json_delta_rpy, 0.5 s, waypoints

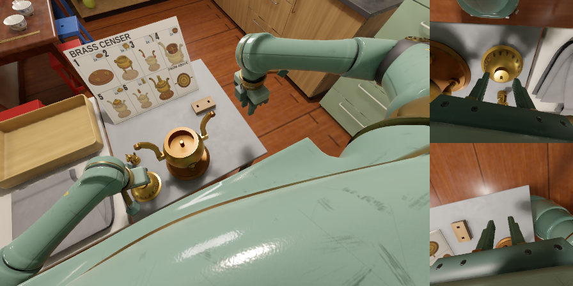R 365 -290 188, 0 -9 -100, -100 -2 0, 28. L 328 137 80, 17 -2 -99, 17 99 1, 48. Base. Camera 95 -28 656, 39 -20 -90, -45 -89 0

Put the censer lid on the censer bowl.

{"right": {"position": {"x": 0.2, "y": -0.1, "z": -0.1}}, "left": {"position": {"x": 4.8, "y": -0.4, "z": -21.7}, "rotation": {"roll": -0.1, "pitch": -0.2, "yaw": 0.0}}}
